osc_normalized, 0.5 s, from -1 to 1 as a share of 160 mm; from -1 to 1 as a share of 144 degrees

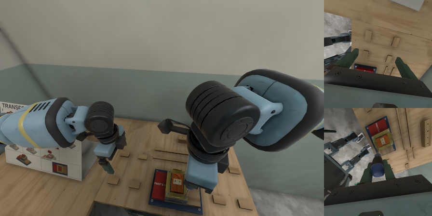R 307 -80 250, 0 -1 -100, 95 -32 0, 29. L 426 175 131, 0 0 -100, 99 -15 0, 106. Head 0 38. Camera 182 0 563, 79 0 -62, 0 -100 0

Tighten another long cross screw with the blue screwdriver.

[-0.003, 0.003, -0.048, 0.000, -0.001, 0.020, 1.00, 0.000, 0.000, 0.000, 0.000, 0.000, 0.000, -0.93, 0.000, 0.000]
